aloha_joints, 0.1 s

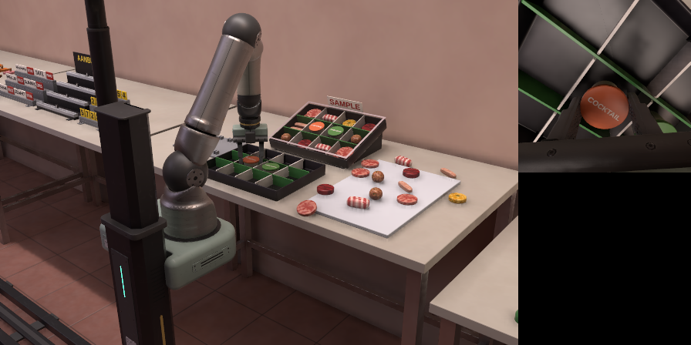R joints 13 28 42 118 -27 43 0, 444 165 40, 0 0 -100, 71 -70 0, 54. Torso joints 487. Base. Camera -831 -1109 762, 66 64 -39, 69 -72 -3
[0.219, 0.482, 0.729, 2.066, -0.463, 0.759, 0.008, 0.49, 0.487, 0.000, 0.000, 0.000]

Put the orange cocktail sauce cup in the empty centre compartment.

[0.211, 0.492, 0.720, 2.070, -0.474, 0.746, 0.016, 0.48, 0.487, 0.000, 0.000, 0.000]
